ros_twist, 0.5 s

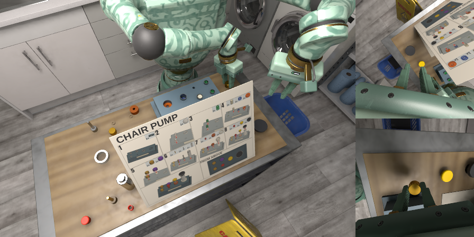R 337 142 71, 18 14 -97, 90 38 22, 27. L 540 186 255, 0 -1 -100, -55 -84 1, 24. Base. Camera 817 -162 729, -48 8 -87, 22 98 -3

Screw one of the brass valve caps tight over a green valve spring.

right_twist: {linear: {x: -0.005, y: -0.030, z: 0.042}, angular: {x: -0.22, y: -0.38, z: 1.34}}
right_gripper: {position: 0.021}
left_twist: {linear: {x: 0.000, y: 0.000, z: 0.000}, angular: {x: 0.00, y: 0.00, z: 0.00}}
left_gripper: {position: 0.024}
cmd_vel: {linear: {x: 0.000, y: 0.000}, angular: {z: 0.000}}
